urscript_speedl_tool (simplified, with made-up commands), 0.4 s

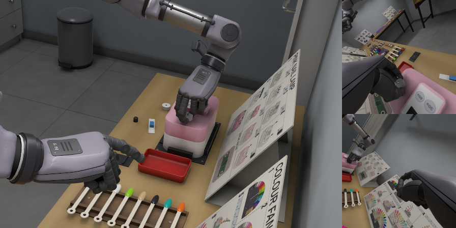R -51 467 529, 44 88 21, 79 -48 38, 0, tips 32 78 95, 26 110 122, 5 41 64, -11 37 59, -27 36 54. L 107 644 1030, 0 100 1, 62 -1 79, 18, tips 13 -31 124, 22 -64 125, 5 -65 125, -11 -40 61, -27 -38 55. Base. Camera 759, 5 53 85, 100 -10 0

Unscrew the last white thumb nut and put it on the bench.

right: speedl(in_tool([0.000, 0.000, 0.000, 0.00, 0.00, 0.00]), a=5)
right: rq_move(255)
right: set_thumb([0.000, 0.000, 0.000])
right: set_index([0.000, 0.000, 0.000])
right: set_middle([0.000, 0.000, 0.000])
right: set_ring([0.000, 0.000, 0.000])
right: set_little([0.000, 0.000, 0.000])
left: speedl(in_tool([0.000, -0.002, 0.000, -0.01, 0.00, -1.98]), a=5)
left: rq_move(246)
left: set_thumb([0.002, -0.002, -0.001])
left: set_index([0.000, 0.000, 0.000])
left: set_middle([0.000, 0.000, 0.000])
left: set_ring([0.000, -0.001, -0.008])
left: set_little([0.000, -0.002, -0.005])
set_base([0.000, 0.000, 0.000])
